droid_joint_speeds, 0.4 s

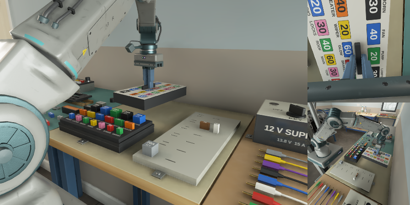R joints 4 46 38 72 -28 71 41, 647 183 104, 1 0 -100, 10 99 0, 11. Torso joints 475. Base. Camera -12 -294 275, 79 54 -29, 57 -82 0

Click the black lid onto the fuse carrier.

[0.07, -0.51, -0.06, 0.55, 0.29, -0.12, 1.03, 1.00, -0.001, 0.000, 0.000, 0.000]
